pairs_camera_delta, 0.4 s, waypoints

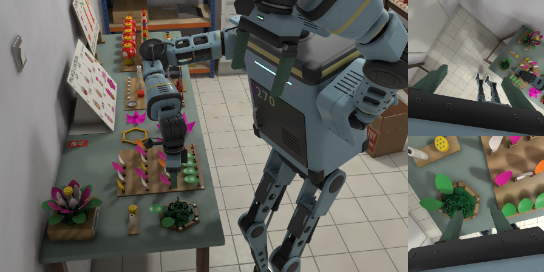R -100 145 1459, -1 82 57, -3 -57 82, 54. L 96 -111 790, -18 86 48, -52 -50 69, 110. Base. Camera 1084, 0 -81 -59

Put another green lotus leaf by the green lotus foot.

R: position x=+21 y=-59 z=+129 rotation rx=+0.8 ry=+21.8 rz=+14.4 | L: position x=+0 y=+0 z=+0 | base forward=+0 left=+0 turn_left=+0.0
